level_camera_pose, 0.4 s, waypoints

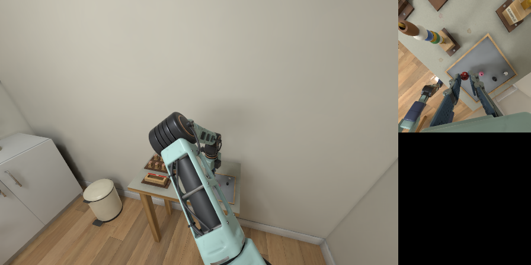R 62 669 583, 0 100 0, 64 0 76, 24. Base. Camera 755, 0 52 85, 100 0 0
R515667396500600500564500576024 B500500500

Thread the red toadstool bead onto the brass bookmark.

R503647400500600500565500576023
